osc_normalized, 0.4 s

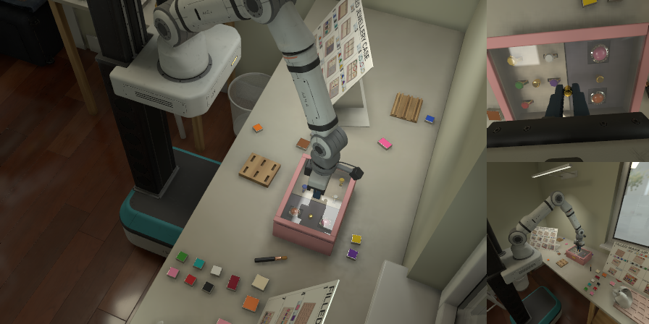R 559 -198 101, -1 1 -100, 0 -100 -1, 13. Base. Camera 677 -993 1279, -24 55 -80, 92 39 0

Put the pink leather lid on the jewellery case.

[0.001, 0.000, -0.017, 0.000, 0.000, 0.000, 1.00, 0.000, 0.000, 0.000]
